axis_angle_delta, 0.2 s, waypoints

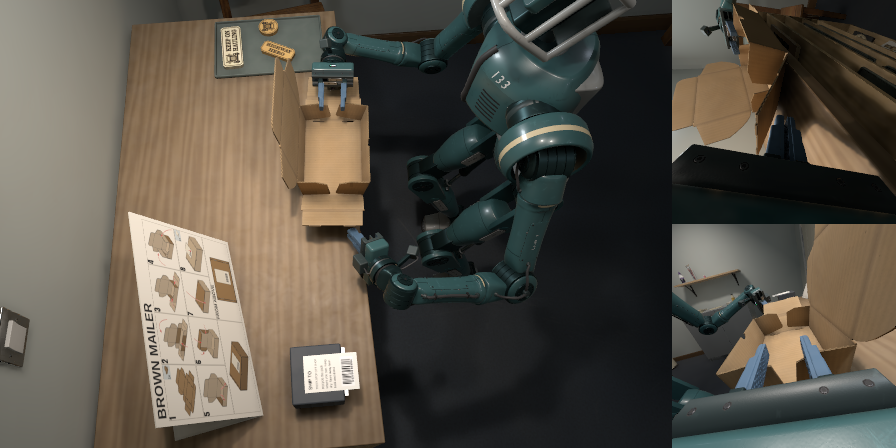R 464 -96 940, 10 99 -5, 99 -10 -1, 45. L 442 266 913, 39 -83 -39, 6 45 -89, 3. Base. Camera 519 760 2083, -3 -41 -91, -100 8 0

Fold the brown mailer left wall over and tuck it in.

right position: 0.0 0.0 -1.3; rotation: -0.86 0.51 0.00 1.3; gripper: 3.6
left position: 0.1 0.0 0.0; rotation: -0.48 0.81 -0.34 0.1; gripper: 0.6
base: 0.0 0.0 0.0
